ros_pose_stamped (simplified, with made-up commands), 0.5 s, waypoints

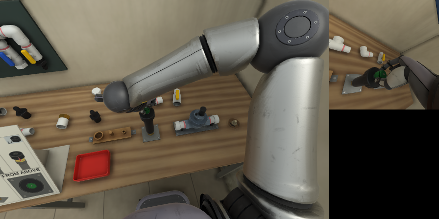R 420 6 203, 0 1 -100, 80 -60 -1, 8, tips 13 24 104, 18 52 105, 6 37 54, -8 34 48. Base. Head -9 55. Camera 121 -12 623, 56 -9 -82, -16 -99 0
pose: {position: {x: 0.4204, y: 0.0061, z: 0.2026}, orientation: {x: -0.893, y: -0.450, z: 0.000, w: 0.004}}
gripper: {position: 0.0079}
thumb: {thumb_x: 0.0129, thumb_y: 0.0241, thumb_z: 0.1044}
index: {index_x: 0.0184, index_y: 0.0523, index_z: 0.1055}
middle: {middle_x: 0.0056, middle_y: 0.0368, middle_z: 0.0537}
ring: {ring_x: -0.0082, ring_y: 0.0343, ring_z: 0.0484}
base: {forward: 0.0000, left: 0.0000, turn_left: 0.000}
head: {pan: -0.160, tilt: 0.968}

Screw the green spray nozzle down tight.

pose: {position: {x: 0.4193, y: 0.0063, z: 0.2020}, orientation: {x: -0.988, y: 0.157, z: -0.001, w: 0.000}}
gripper: {position: 0.0000}
thumb: {thumb_x: 0.0198, thumb_y: 0.0448, thumb_z: 0.0970}
index: {index_x: 0.0167, index_y: 0.0315, index_z: 0.0966}
middle: {middle_x: 0.0056, middle_y: 0.0376, middle_z: 0.0532}
ring: {ring_x: -0.0082, ring_y: 0.0350, ring_z: 0.0472}
base: {forward: -0.0004, left: 0.0000, turn_left: 0.000}
